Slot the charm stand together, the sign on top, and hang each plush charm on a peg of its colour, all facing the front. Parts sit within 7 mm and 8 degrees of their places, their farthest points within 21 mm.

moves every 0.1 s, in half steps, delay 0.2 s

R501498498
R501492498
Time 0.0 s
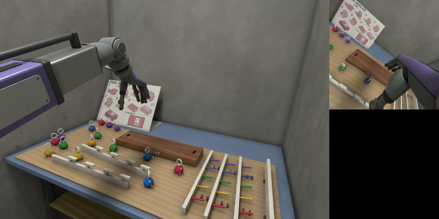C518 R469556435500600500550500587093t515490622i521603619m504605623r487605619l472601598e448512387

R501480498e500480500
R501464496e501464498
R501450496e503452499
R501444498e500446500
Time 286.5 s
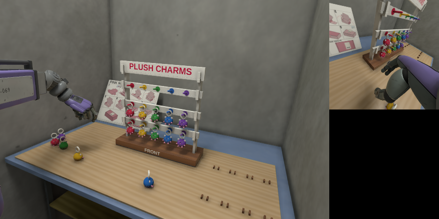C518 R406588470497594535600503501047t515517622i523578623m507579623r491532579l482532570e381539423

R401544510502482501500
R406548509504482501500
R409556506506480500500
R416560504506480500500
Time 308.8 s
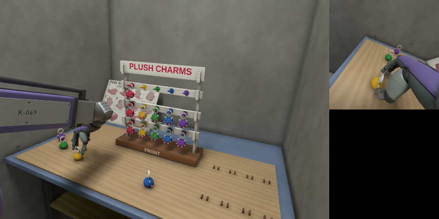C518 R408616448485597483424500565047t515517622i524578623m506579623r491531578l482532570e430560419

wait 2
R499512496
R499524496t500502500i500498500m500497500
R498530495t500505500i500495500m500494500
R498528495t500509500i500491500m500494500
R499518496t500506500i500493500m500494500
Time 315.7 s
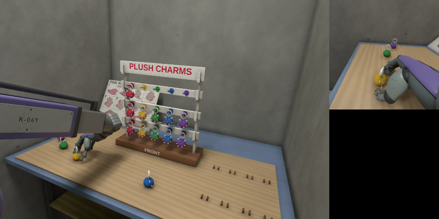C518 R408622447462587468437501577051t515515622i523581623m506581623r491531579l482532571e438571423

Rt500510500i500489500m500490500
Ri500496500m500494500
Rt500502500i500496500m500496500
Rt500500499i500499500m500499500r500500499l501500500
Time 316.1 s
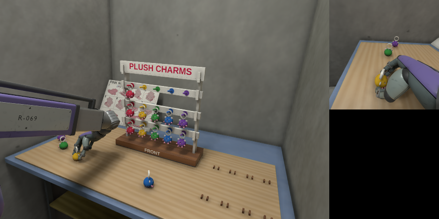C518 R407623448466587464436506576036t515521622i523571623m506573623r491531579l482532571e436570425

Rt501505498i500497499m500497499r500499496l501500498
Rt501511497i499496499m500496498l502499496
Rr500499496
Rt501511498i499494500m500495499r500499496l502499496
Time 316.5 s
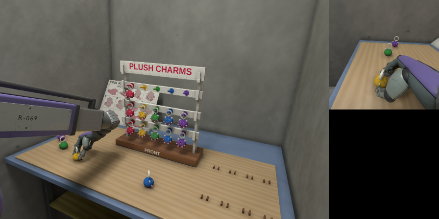C518 R407623448466587464436506576034t515522621i524570623m506571623r491531577l482532569e436570425

Ri500493499r500499496l501499496
Rm500494499r500499496l501499496
R501496498i500492499r500499496l501499496
R501484498t500511498i499493499r500499496l501500496
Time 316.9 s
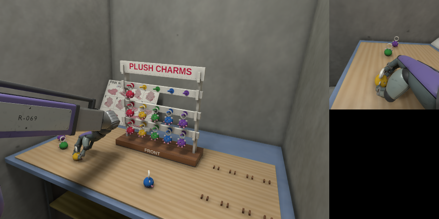C518 R407623448466587464436506576032t515523621i524570623m506570623r492530573l483531564e436570425

R503468499500502500500
R510462501498508499500r500499496l500500498
R520464505498514499500
R525470507496518499500t501512497r500500496l500501498
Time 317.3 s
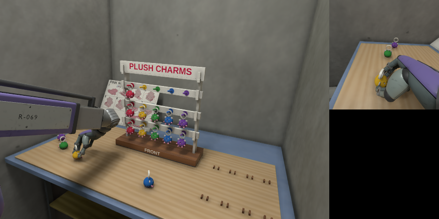C518 R407619448465587464437507577032t515523622i523569623m506570622r492529569l484530559e436566424

R529474508496522499500
R531474509496524499500
R531476509496526499500r500500497
R530476506496526499500
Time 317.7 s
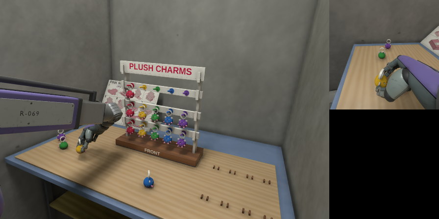C518 R412613450462586466446509584032t515523622i523569623m506570622r492528566l483531557e439562423

R530476506496526499500
R530474506496526499500
R530476506498526499500
R528476506498526499500
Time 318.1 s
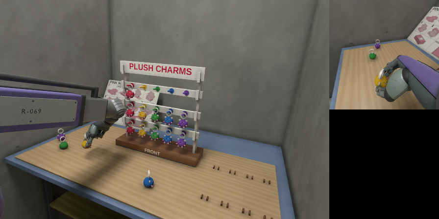C518 R418608452457585471463512592032t515523622i523569623m506570622r492528565l483531556e442557419

R528474506497526497500
R528474504497528497500
R528476504498528499500
R528474504498528499500
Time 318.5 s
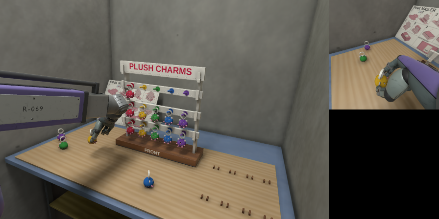C518 R424603454453585478482515597032t515523622i523569623m506570622r492528565l483531556e444552416

R526474505499528497500
R524474504499528497500
R527474503499528497500
R527474503499528497500
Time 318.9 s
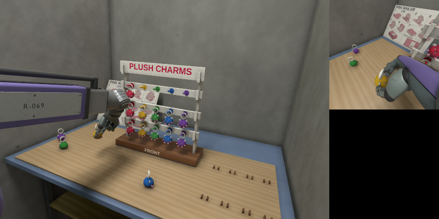C518 R430597455450586488505517598032t515523622i523569623m506570622r492528565l483531556e445546411

R527474503499528497500
R525474502498528499500
R523474500500530500500
R523474500501530498500
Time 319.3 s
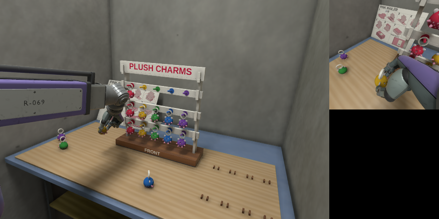C518 R435592457449586498526518595032t515523622i523569623m506570622r492528565l483531556e445541408

R523474500499530497500
R525474502499528497500
R523474502499530497500
R523474502501530498500
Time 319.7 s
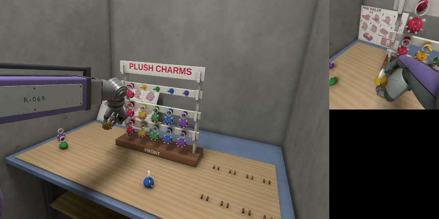C518 R441587457451587508546518587032t515523622i523569623m506570622r492528565l483531556e443537405

R521474501501530496500
R522474499499530496500
R522474499499530497500
R521472501501530498500
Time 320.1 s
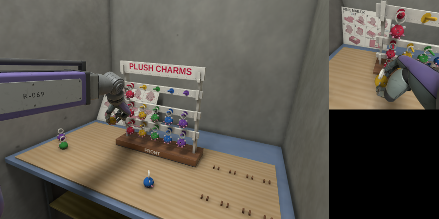C518 R445582458455587517562517576032t515523622i523569623m506570622r492528565l483531556e441534404

R521472501501530498500
R522474499501530496500
R522474499501532496500
R519474500499532497500
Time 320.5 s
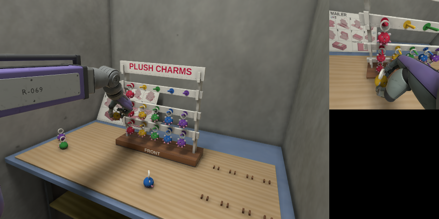C518 R450576459462588528579516558032t515523622i523569623m506570622r492528565l483531556e437528404

R519474500499532497500
R519474500501530496500
R520474498501530496500
R520476498501530498500
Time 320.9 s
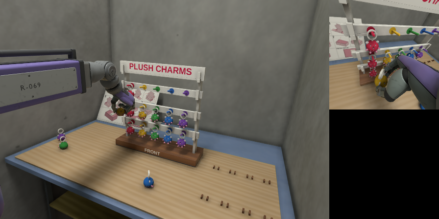C518 R454572460470589534590515541032t515523622i523569623m506570622r492528565l483531556e435525405

R519476500501528498500
R517474500501528496500
R517476500501528496500
R517476500501528498500
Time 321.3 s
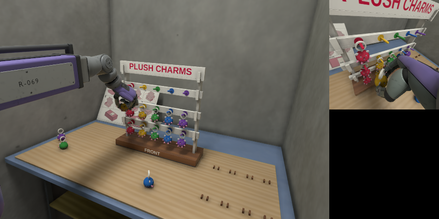C518 R459566460480589541597513521032t515523622i523569623m506570622r492528565l483531556e433521408

R519476500499528497500
R517476500499530496500
R517476500501530496500
R516476502501528498500
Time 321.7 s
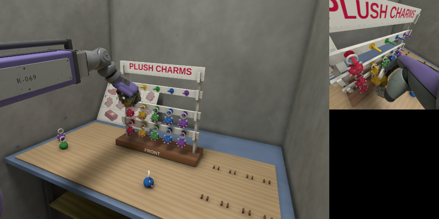C518 R463561460490589544599511500032t515523622i523569623m506570622r492528565l483531556e431517412

R519476500501528498500
R519476500501528496500
R518476502501526496500
R516484508501520498500
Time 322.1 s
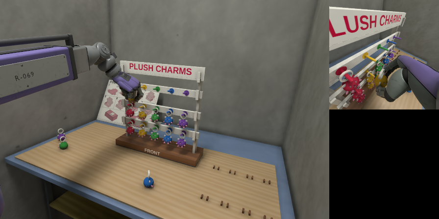C518 R467557461502589545597509479032t515523622i523569623m506570622r492528565l483531556e430514417

R516492516500514500500
R515498522500508500500
R515502524
R510502514
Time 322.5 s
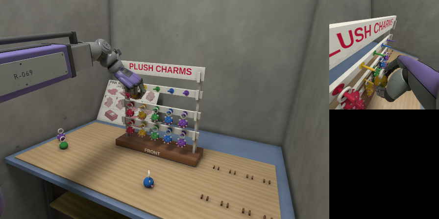C518 R471553463510589545593507464032t515523622i523569623m506570622r492528565l483531556e430512424

hold
R501498498
hold
hold
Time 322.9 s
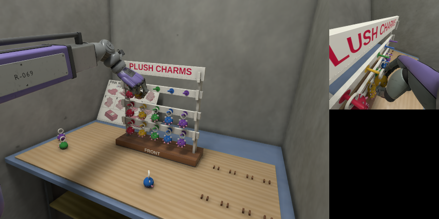C518 R473554466511589544593507463032t515523622i523569623m506570622r492528565l483531556e432512428

R499498497501498498500m499496499
R499498496504496495500
R501500498504494495500
R504502501504492495500
R510504514
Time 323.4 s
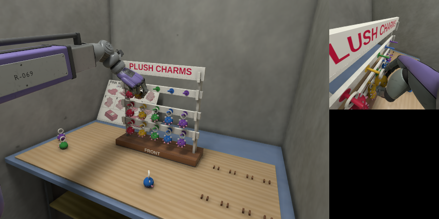C518 R472554466512588546594505466032t515523622i523569623m506570623r492528565l483531556e431513426

R513506524
R514506526
R514506522
R509508512
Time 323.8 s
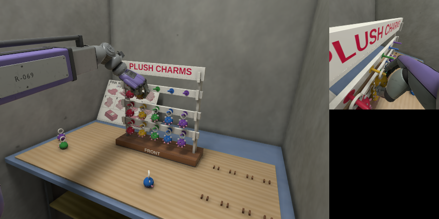C518 R474555470512587547595504468032t515523622i523569623m506570623r492528565l483531556e432514428

R504508506t501509498i500495499m500497499
Rt500503500i500498500m500499500r500500499
Rt500499500i500501500m500501500r499500500
Rr499500500
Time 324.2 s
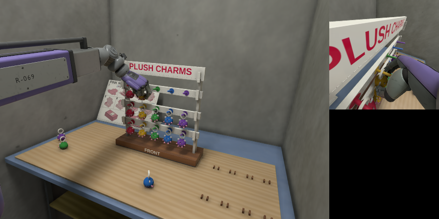C518 R476557473512587547595504468032t515523622i524569623m506570623r492528565l483531556e434516432

Rt500499500i500501500m500501500r500500499
Ri500501500m500501500r500500499
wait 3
Rt500501500i500502500r500500503l500500502
Ri500503500m500501500r500499505l499500509
Rt500499500m500502500r500502509l500499509
Rt500499500l500501509
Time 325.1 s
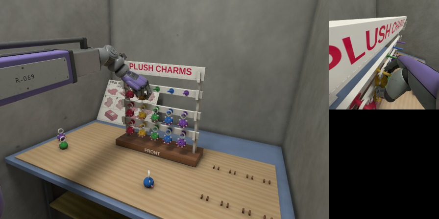C518 R476557473512587547595504468036t515521622i524573623m506573623r492528568l483531559e434516432

Rr500502505l500501506
Rr499501503l500502504
Rr499501503
Rl500501502
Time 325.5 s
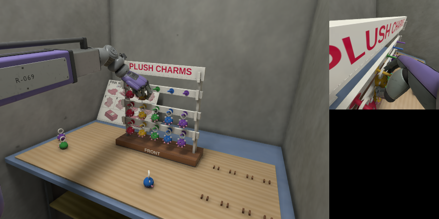C518 R476557473512587547595504468039t515520622i524574623m506574623r491531577l482532569e434516432

hold
Rt500499500i500501500m500501500
Rm500502500l500500501
Ri500501500
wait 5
Rt500499500i500501500
Rt500498500i500502500m500501500
hold
hold
hold
hold
R493498483t500498500i500501500m500502500
R484498467
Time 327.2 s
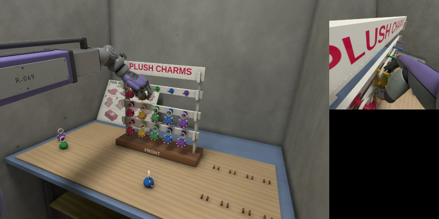C518 R476557473512587547595504468044t515518622i524577623m506577623r491531578l482532570e434516432

R467504455t500499500
R450512450499500502500
R427526468
R410536491497500503500
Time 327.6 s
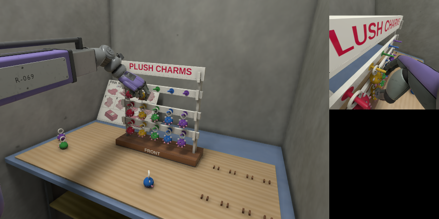C518 R471558467512587547595505468047t515517622i524578623m506579623r491531578l482532570e428517424

R401542505494498504500
R401544505494498504500
R403546504495500502500
R403546504494500504500
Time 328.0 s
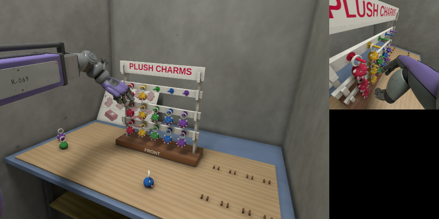C518 R451566465510589545595505468047t515517622i524578623m506579623r491531578l482532570e412523423

R402548506492498504500
R403550504492498504500
R405550505492500504500
R406552503490500503500
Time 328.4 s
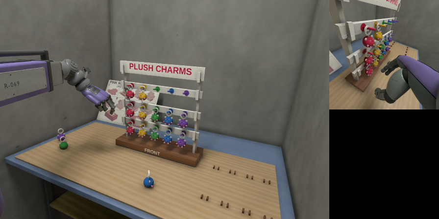C518 R433575466509590542595505468047t515517622i524578623m506579623r491531578l482532570e399529425

R408552503490500503500
R406554503490500503500
R408556503489500502500
R408558503489500502500
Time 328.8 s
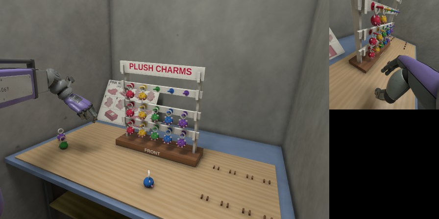C518 R410588467508593536594504468047t515517622i524578623m506579623r491531578l482532570e379540431

R408560502489500502500
R410560502487500502500
R422562504487500502500
R435564505489502500500
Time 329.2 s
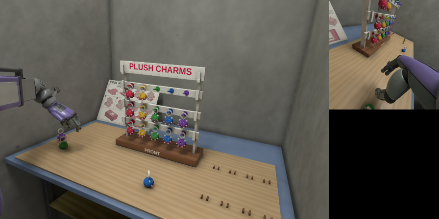C518 R392599468508595529594502467047t515517622i524578623m506579623r491531578l482532570e366548435

R463554504
R487542506497500501500
R501522504
hold
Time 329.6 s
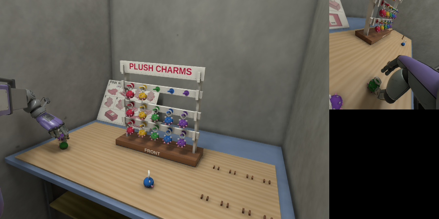C518 R378614469509597522594499466047t515517622i524578623m506579623r491531578l482532570e354560441

hold
hold
hold
R504512501
R505528504t500502500i500497500m500498500
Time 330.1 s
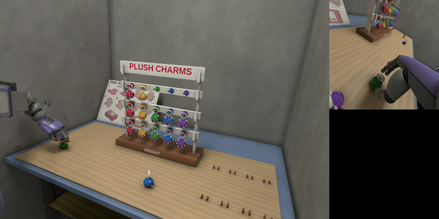C518 R378616469508597521594500466047t515517622i524578623m506579623r491531578l482532570e354561441

R504534506499500502500t500506500i500493500m500494500
R504530506t500509500m500491500
R503518503t500509500i500493500m500495500
R502506501t500503500i500495500m500495500
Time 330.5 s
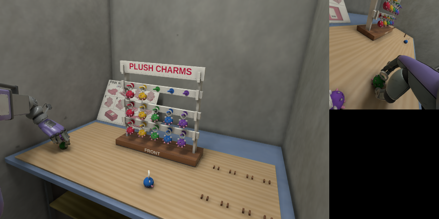C518 R379622470507598521594500466040t515520622i524574623m506575623r491531578l482532570e355567443

Rm500499499
Rt501505498i499495499m500496499r500499497l501500499
Rt501511496i499493498m500495498r500499496l502499496
Rt502512497
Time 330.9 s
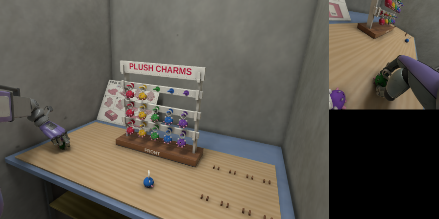C518 R379623471507598521594500466033t515523622i524570624m506571623r491531578l482532570e355567443

Rt501512497i499492499m500494499r500499496l502499496
Rr500499496l501500496
Rr500499496l501499496
Rr500499496l501499496
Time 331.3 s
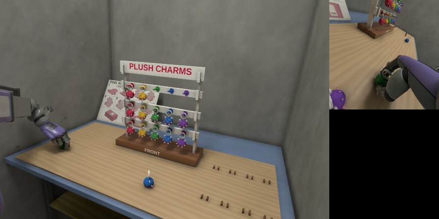C518 R379623471507598521594500466031t515524621i524570623m506570622r491530575l483531566e355568443

R501498498502498501500r500499496l501500496
R501498498502486501500
R503496499500470500500t502512497r500499496l500500498
R504494499500448500500r500500496l500500498
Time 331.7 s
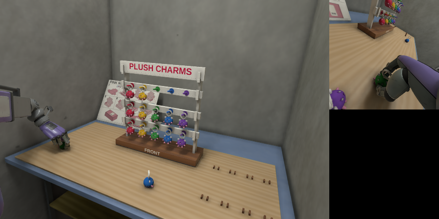C518 R379623471507597521595501468031t515524621i524569623m506570623r491529570l484530560e356567442

R504494499500430500500
R503496497500420500500m500495498r500500496
R503498497502418501500
R505498498502418501500
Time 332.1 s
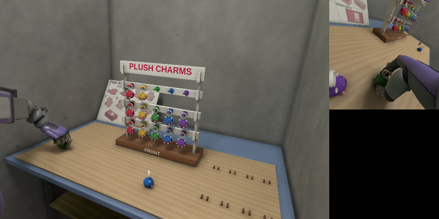C518 R379623471499598522600501501031t515524622i524569623m506570623r492528567l483531557e359566433

R504498499502418501500
R504498499502416501500
R504498499502416501500
R504500499499418502500
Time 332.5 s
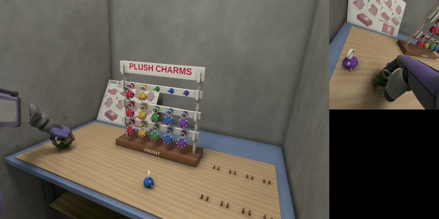C518 R379623471485598516577501563031t515524622i524569623m506570623r492528566l483531557e374566418

R504500501501424503500
R504498501502440501500
R504500501502458501500
R502500501502476501500
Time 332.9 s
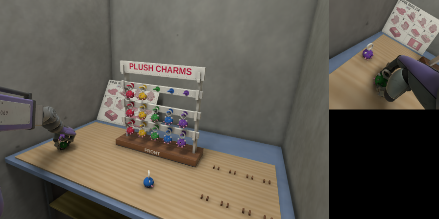C518 R379623471479598506531501595031t515524622i524569623m506569623r492528566l483531557e387566417

hold
hold
hold
Rt500507498i500496499m500497499
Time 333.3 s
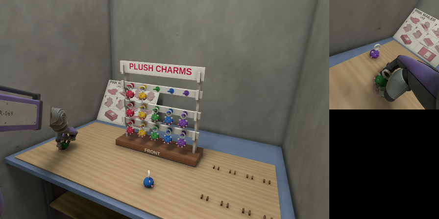C518 R379623471478598503517500599030t515524622i524569623m506569622r492528566l483531557e390566418

Rt500501500i500499500m500499500r500500499
Rt500499500i500501500m500501500r500500501l501500500
Rr499500500l500500499
Rt500499500i500501500m500501500r500500499l499500500
Rt500499500i500501500m500501500r500500499l500500501
Rt500495500i499505500m500505500l500500501
Rt500493500i499509500m500508500r500500503l500500502
Rt500495500i500507499m500506500r500502509l500500508
Rt500498500l500500509
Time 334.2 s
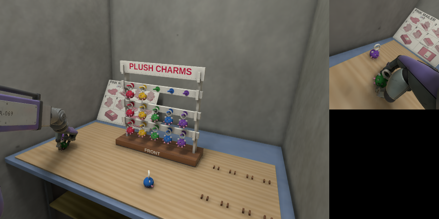C518 R379623471478598503517501599036t515521622i524572623m506572623r492528566l483531556e390566418

Rr500502508l499501510
Rr500502504l499502507
R503496499500504500500t500498500i500502500m500503500
R501496498500516500500r500501501
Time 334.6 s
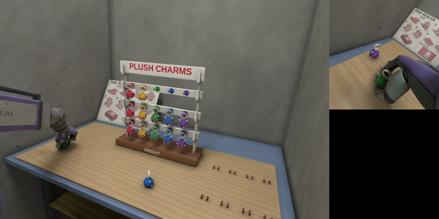C518 R379623471478598503517501599047t515516622i524579623m506578623r492530575l483531565e390566418

R499496497499534502500m500502500l500501502
R498496495500554500500
R499496496500568500500
R499496497500574500500
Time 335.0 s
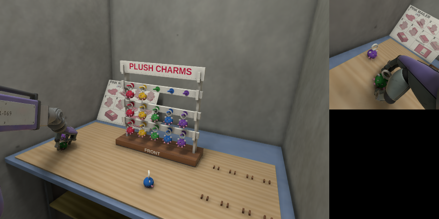C518 R379623471478597506534501594051t515515622i524581623m506581623r492531578l482532570e384565416

R498498499501574498500
R498498499501574498500
R499498497501576498500
R499498497500574500500
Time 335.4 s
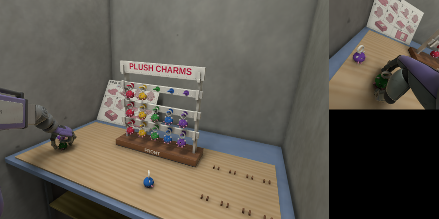C518 R379623471485597517577501564051t515514622i524581623m506581623r492531578l482533570e371566420

R499500497498574499500
R499500497498574499500
R496500499498566499500
R498500499498548499500
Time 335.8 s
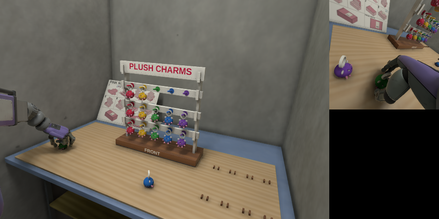C518 R379622471496597523599501515051t515514622i524581623m506581623r492531578l482533570e360566430

R499500497500532500500
R499500496504516499500
R499500496511508498500
R500500494518508496500
